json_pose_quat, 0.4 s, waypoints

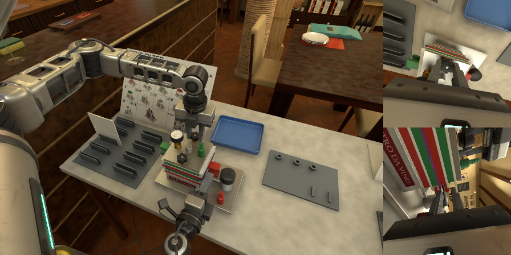R 433 88 98, 86 51 0, 0 0 100, 21. L 473 216 156, 0 0 -100, 60 -80 0, 29. Base. Camera 192 -179 662, 40 59 -70, 82 -57 -1
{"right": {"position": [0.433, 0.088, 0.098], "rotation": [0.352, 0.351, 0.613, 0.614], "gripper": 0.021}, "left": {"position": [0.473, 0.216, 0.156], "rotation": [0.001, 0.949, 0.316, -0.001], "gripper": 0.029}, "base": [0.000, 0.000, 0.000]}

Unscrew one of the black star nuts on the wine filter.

{"right": {"position": [0.433, 0.087, 0.097]}, "left": {"position": [0.473, 0.215, 0.155], "rotation": [0.001, 0.727, 0.687, 0.000], "gripper": 0.000}}
